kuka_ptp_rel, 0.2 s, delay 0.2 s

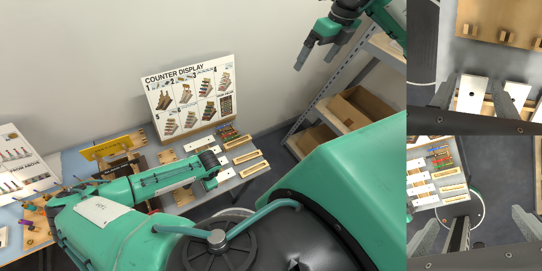R joints 74 53 -53 128 -83 115 -107, 437 -245 1254, 0 0 -100, 0 -100 0, 110. L joints 44 38 -97 113 41 -75 -2, 344 128 807, 0 0 -100, 100 6 0, 52. Torso joints 805. Base. Camera 120 272 1580, 49 -25 -83, -39 -92 5

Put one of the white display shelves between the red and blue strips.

L: PTP_REL {A1 0.11, A2 -0.38, A3 -0.06, A4 -0.13, A5 0.13, A6 -0.68, A7 0.17}
L: GRIP(37.0)
